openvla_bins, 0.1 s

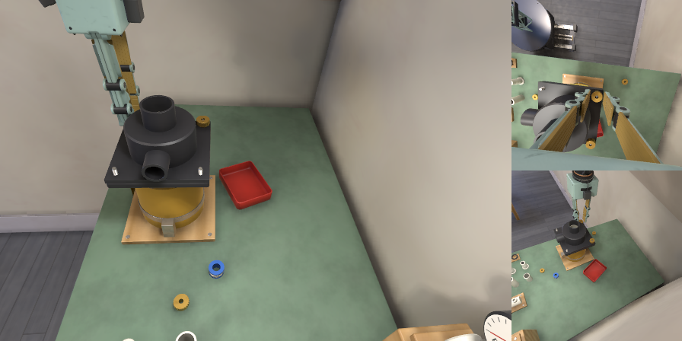R -259 -126 592, -7 73 69, -8 -69 72, 35. Camera 581, 9 -71 -70

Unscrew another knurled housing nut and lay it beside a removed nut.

128 126 126 126 151 150 51
